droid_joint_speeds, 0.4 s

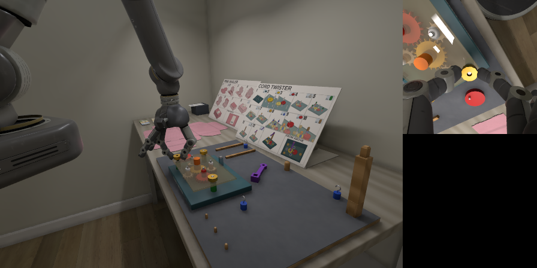R joints 28 27 13 132 -22 26 -115, 435 -109 90, 0 0 -100, -28 96 0, 22, tips 0 -25 175, 30 118 163, 0 21 177, -30 118 163. Torso joints 804. Base. Camera -63 -547 374, 79 52 -32, 53 -85 -8

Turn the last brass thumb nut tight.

[-0.41, -0.02, -0.45, 0.00, 0.57, -0.03, 1.48, 0.95, 0.000, 0.004, -0.001, 0.000, -0.024, 0.016, 0.000, -0.003, -0.001, 0.000, -0.024, 0.017, -0.001, 0.000, 0.000, 0.000]
